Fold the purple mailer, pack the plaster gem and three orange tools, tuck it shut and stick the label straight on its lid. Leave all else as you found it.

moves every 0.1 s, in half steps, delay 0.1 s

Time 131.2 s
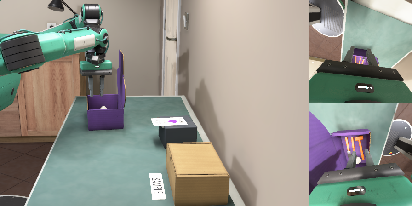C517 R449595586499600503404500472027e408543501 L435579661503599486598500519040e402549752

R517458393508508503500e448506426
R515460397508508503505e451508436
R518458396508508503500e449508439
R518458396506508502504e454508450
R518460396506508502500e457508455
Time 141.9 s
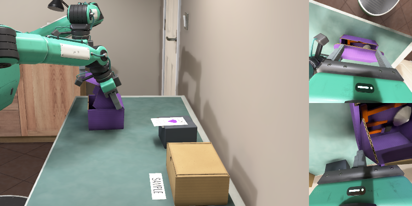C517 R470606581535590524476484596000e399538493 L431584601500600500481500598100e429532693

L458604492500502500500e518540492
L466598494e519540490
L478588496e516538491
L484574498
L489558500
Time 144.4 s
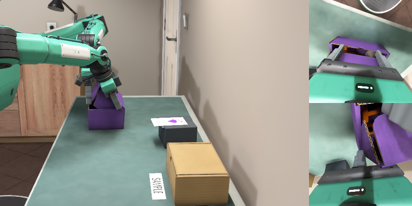C517 R470606581535590524476484596000e399538493 L439605602500600500482500598100e433544694

L504496501
hold
R498522499499500497500
R498520499501500485500 L504496506500502500500
R499518497503500469500 L507496511499504497500
R501518498503498461500 L506496508500504489500
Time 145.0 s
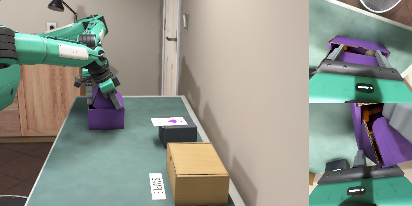C517 R470605581545586525475485596000e397538491 L440605603500600500484500599100e433544695

R500516500506498460500 L501494504503502480500e492474499
R500516500506498460500 L496496501505500474500
R503516499505500463500 L491490501502498475500
R502516501502500477500 L487464508500498489500
L487436519500498506500
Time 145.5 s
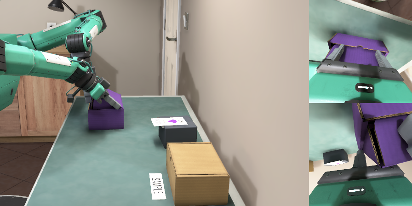C517 R470605581570565529470489595000e394544484 L438602604517599502485501599100e431537695

L494428523499500515500
L507438522498500518500e489488524
L536464519498500518500
L559494515496500518500
R497514503 L542532508
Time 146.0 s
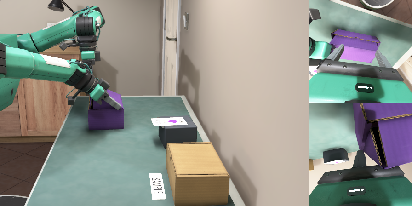C517 R470605581570565529470490595000e394545484 L444590609502600500485500599100e429537700

R498510499 L508558503
R501484475499502515500e484468498 L484568498
R507454445496506528500e466444494 L482564498500500500500
R515434423496504535500e456446486 L485554499
R512438424496500535500 L491536501
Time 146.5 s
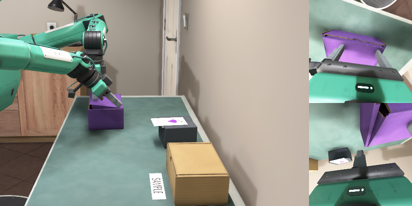C517 R472598572560576527474487596000e388537483 L444605609500600500485500599100e432544700

R506460447498500523500 L496524501
R500486483 L497516501
L497510501
hold
hold
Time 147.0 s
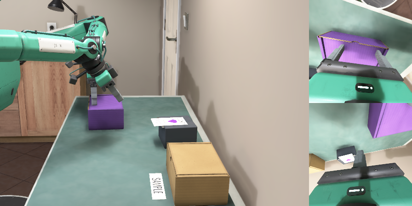C517 R473593565552581526475485596000e385535481 L443608609501600500485500599100e432545700

hold
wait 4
R506494496489490494510 L499476504500504500500
R514490490479480486509 L500448506498512499490e491478507
R517486487476474483500 L504450512497522497500e490482516
R515486488477474481504 L505474517495532496491e494500523
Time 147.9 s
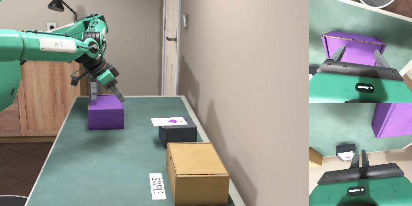C517 R476592563555580523463498593008e385535481 L444601610501600499493501600090e431542702

R515486488477474481500 L507490517496538494500e496508522
R515488488477476481504 L507494517496538494493
R515488486477476481500 L507494517496538494500
R515490488476476483504 L506494519496538494493
R515492488476476483500 L506494519498538495500
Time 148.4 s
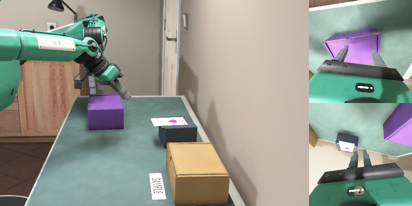C517 R480589559563575520445524580021e384534480 L446599614505600494527505596069e430545709

R515494488474476482504e501494504 L506496519498538495493
R515496488474478482500 L505494517496538494500
R515496488474478482504 L505494517496538494492
R515498488474478484500 L507494517496538494500
R513502488474478484505 L507494517498538495493
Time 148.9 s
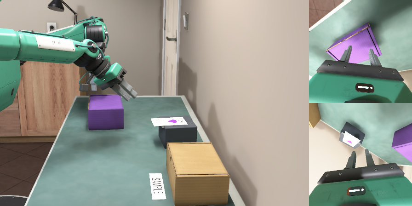C517 R484588556570570517436549559029e383534480 L448598618507599488558506581054e428548716

R514504490474478484500 L505494517498538495500e493506521
R513506488472478484504 L505494517496538494493
R513508488472480484500 L505494517496538494500
R512510490472480484504 L506494519496538494493
R514510490471480485500e509514499 L507494517496538494500
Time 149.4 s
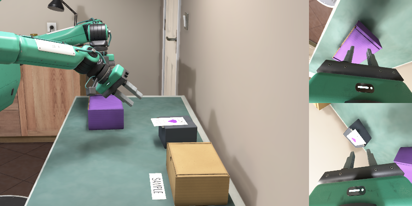C517 R488591553576563515436570532042e383535480 L450597622507598483583504556033e426551722

R512510490471480485504e510526495 L505494517496538494492
R512510490472480484500 L505494517498538495500
R512510490472480484504 L505494517498538495493
R512510490472480484500 L504494518496538494500
R512508491474482484500 L502496518496536494500
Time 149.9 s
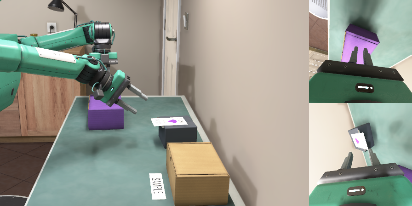C517 R492594550582556513444583501050e384539479 L452595627504597477597501525018e424555727

R506504494483488490500 L500496511497522497500
R501500498
hold
hold
hold
hold
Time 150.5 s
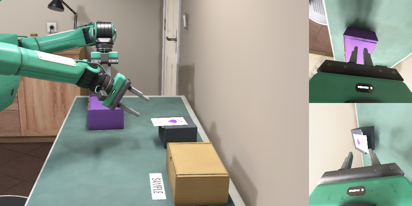C517 R493595549584553514448585491050e384540478 L452595628503597475599500515018e424557729

hold
R498498499 L498498499
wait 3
R508532501500500500486
R519566500500498500478
R529574502
R537552505
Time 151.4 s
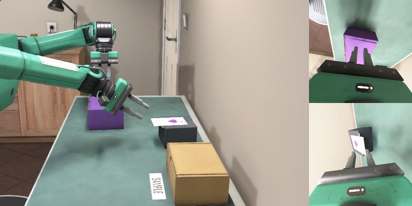C517 R496603549583553514447585491028e388546479 L452595628504597475599500515018e424557729

R548526509e542512532
R551506512e540498538
R533490510
R509486503
R499478497
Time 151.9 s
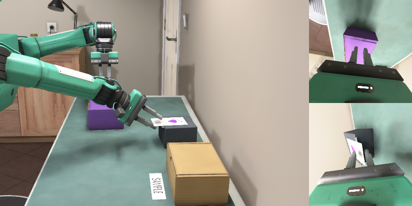C517 R507608551583553514448585491028e395546485 L452595628503597475599500515018e424557729

R496476499500500500472
R497480501
R497490501
R497494501
hold
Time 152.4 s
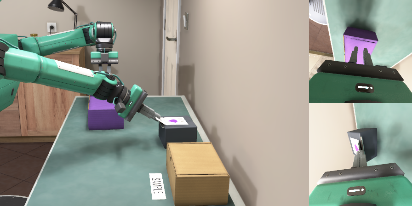C517 R506604550583553514447585491000e394544485 L452595628504597475599500515018e424557729

hold
R496496501
R484488498
R470478496
R462464493
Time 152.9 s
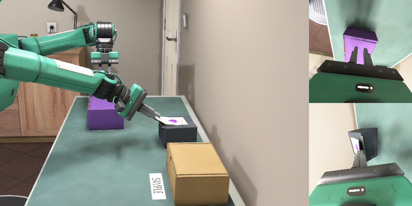C517 R505603550583553514447585491000e392543483 L452595628503597475599500515018e424557729

R463458495
R465444496e471486481
R466434494e469488480
R464428494
R465432496
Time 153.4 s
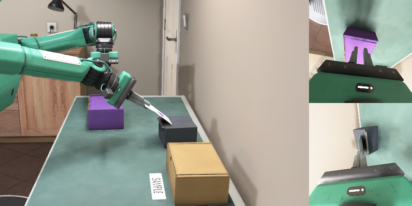C517 R496589548583553514448585491000e383538478 L452595628503597475599500515018e424557729

R477458498
R491484501
hold
hold
R487496523499486502500
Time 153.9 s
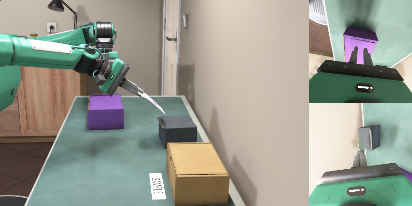C517 R492582548583553514447585491000e380536477 L452595628503597475599500515018e424557729

R474494544499470504500 L497498501501502498500
R467494556498462506500
R465496556498460506500 L497500501
R467496556498460506500e503508497
R465496556499460504500
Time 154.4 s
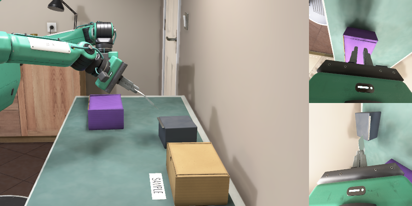C517 R486582559574557535449582475000e379535477 L452595628504597476599500514018e424557729

R466498554497460503500 L497498501
R464496553496460505500
R463494555496460505500
R464496553496460505500
R464498553497460503500
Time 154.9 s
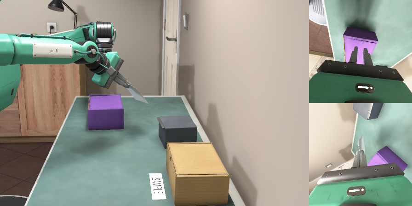C517 R477581573555561557458579456000e382540477 L452595628504597476599500514018e424556729

R464496553497460503500
R462496552497460503500e533524516
R462496552495460502500
R463496550495462502500
R463496550495460502500
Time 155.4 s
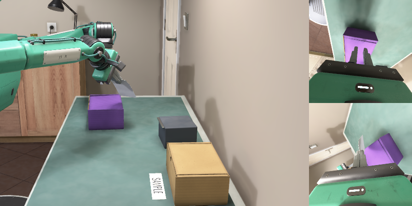C517 R468581586531565569474576440000e390546480 L452595628504597476599500514018e424556729

R461496550495460502500
R462496548496460501500e539512533
R464496549496462501500e537506534
R464496547496462501500e539506539
R462496546496462501500
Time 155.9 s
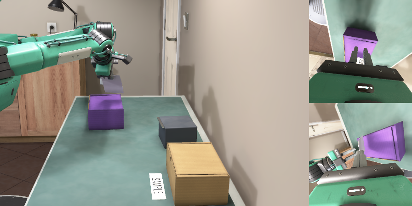C517 R459580599505569573496573432000e399549488 L452595628504597476599500514018e424557729

R466496543496464501500
R477496528496476501500
hold
hold
hold
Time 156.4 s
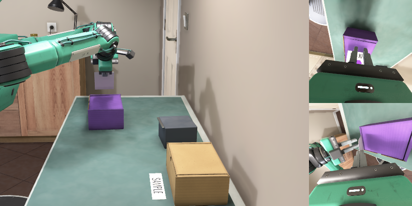C517 R454580606489571570510570430000e404550494 L452595628504597476599500514018e424557729

hold
hold
R498500499
hold
hold
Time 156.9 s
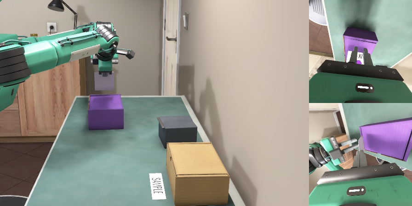C517 R454580606490571570510570430000e404550494 L452595628504597476599500514018e424557729

hold
R499514497
R501530498500502500500e501514496
R501534498e501514496
R499526497e503512499
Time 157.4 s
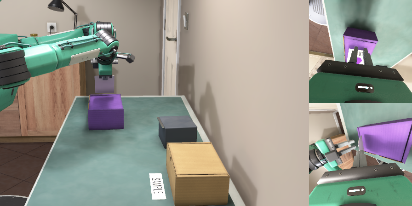C517 R455585606490571570509571430000e404552493 L452595628504597476599500514018e424557729

R498524489e498516493
R499524478e494518487 L499500496
R502530471e492524482 L501504475
R503536469e492524482 L503510450
R502544471e493526485 L505514438
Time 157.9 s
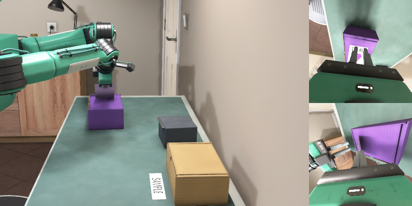C517 R455592600490571570509571430000e402556489 L452596623504597476599500514018e426556725

R501548475e494526487 L507516439
R500546483e497528490 L504528453500502500500
R500540489e498524493 L503540469
R499524496e501514498 L498546487
R497508501500500500522 L499538497
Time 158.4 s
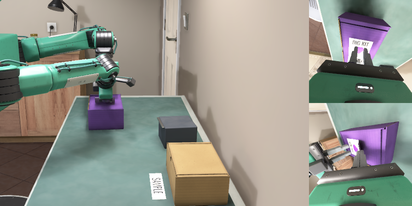C517 R456603596490571570509571430000e401562487 L454605612503597476599500513018e431560715

R497494509 L497520501
R496486511
R502486488
R506494460
R508498441e477506475
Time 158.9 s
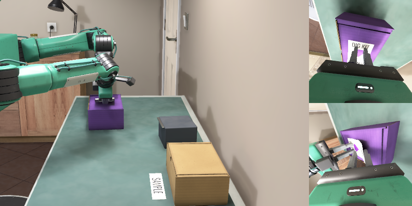C517 R456601593490571570509571430022e400562485 L454606612504597476599499513018e431561715

R509496439500500500516e475504474 L497508501
R510478436e475496476 L498492499
R509462433500500500532e471490475 L500476494
R508448429 L503468467e510480467
R506448430500500500516 L505476444e517482447
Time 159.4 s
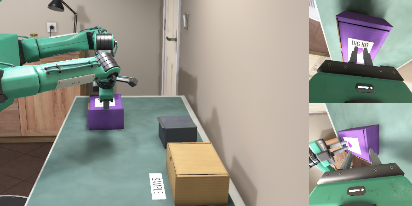C517 R458595576491571570509571430054e392560478 L454603610503597476599500513018e432558713

R508450429e481510483 L503500450
R509454433e486514486 L502520475
R503472461e494512494 L501530496
R500484489 L499528504
L497518503
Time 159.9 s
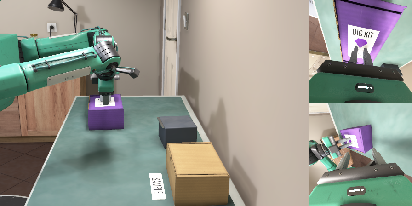C517 R460586563490570570509571430070e388561475 L455606603504597476599500513018e434559706

L497510503
L497494501
L499476496
L503468469
L504474446
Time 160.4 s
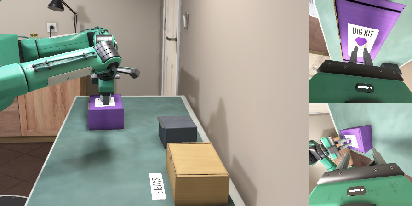C517 R460586563490571570509571430070e388561475 L456603600503597476599500513018e435558703

L502500452e511496451
L502520475
L499530496
L499530502
L497516501
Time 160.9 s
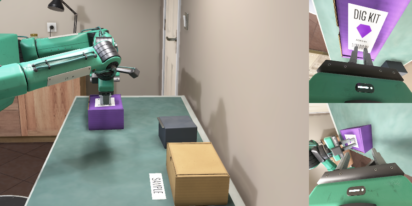C517 R460586563490571570509571430070e388561475 L456606593503597476599500513018e436559697

L499508504
L497478509
L497446520501500503517
L491434548500500500500e487472538
L486446574500500500517e479476565
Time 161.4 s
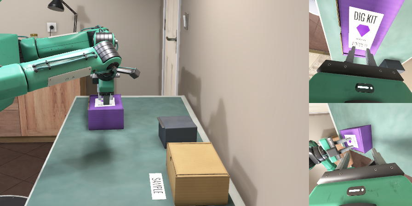C517 R460587563490570570509571430070e388561475 L456599597503597476599500513035e435555701

L485458590e474484580
L486462593500500500515e470494583
L486462593e467496580
L484464592500500500515e464496576
L486464593e461496573
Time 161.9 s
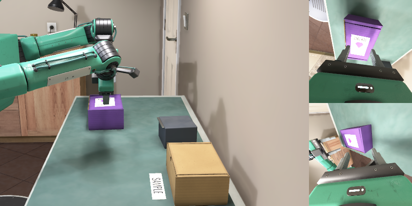C517 R460586563490570570509571430070e388561475 L453589621504597476599499514080e427552722

L486466586e461498567
L491478554
hold
hold
hold
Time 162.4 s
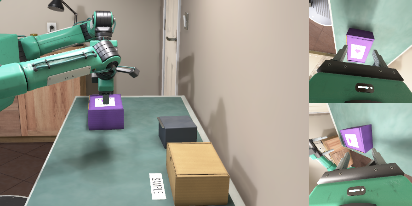C517 R460586563490571570509571430070e388561475 L451584633504597476599500513080e421552732

L497498501
hold
hold
R497498503 L497498501
hold
